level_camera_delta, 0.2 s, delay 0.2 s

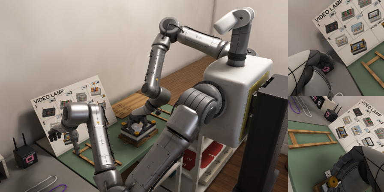R -28 745 1082, -2 100 1, -99 -2 10, 28, tips 15 28 134, 26 72 135, 7 73 135, -11 44 71. L -312 667 865, 0 100 0, 78 0 -63, 104, tips 7 24 126, 25 -126 126, 7 -126 127, -11 -127 123. Base. Camera 830, 0 45 89, 100 -1 0

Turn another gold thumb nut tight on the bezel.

R499503504498463500501t500500500m500500500r500500500 L500500500500500500500t500499500m500501500r500500500 B500500500
